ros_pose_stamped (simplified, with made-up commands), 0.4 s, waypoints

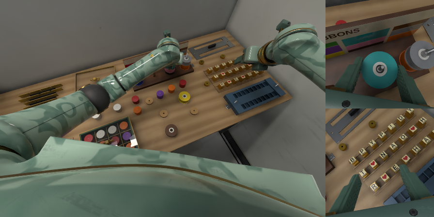R 563 -273 176, 57 1 -82, 1 -100 0, 65. L 616 39 88, 62 -1 -79, 0 -100 1, 55. Base. Camera 121 8 568, 43 6 -90, 14 -99 0
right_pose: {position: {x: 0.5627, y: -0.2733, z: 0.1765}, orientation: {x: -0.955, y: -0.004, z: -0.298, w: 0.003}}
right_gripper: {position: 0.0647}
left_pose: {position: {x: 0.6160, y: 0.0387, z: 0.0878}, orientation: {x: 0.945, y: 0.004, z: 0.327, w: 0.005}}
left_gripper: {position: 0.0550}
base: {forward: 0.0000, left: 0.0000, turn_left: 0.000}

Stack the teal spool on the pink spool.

right_pose: {position: {x: 0.5632, y: -0.2734, z: 0.1769}, orientation: {x: -0.955, y: -0.004, z: -0.298, w: 0.003}}
right_gripper: {position: 0.0717}
left_pose: {position: {x: 0.6164, y: 0.0385, z: 0.0872}, orientation: {x: 0.945, y: 0.008, z: 0.327, w: 0.003}}
left_gripper: {position: 0.0700}
base: {forward: 0.0000, left: -0.0002, turn_left: 0.000}
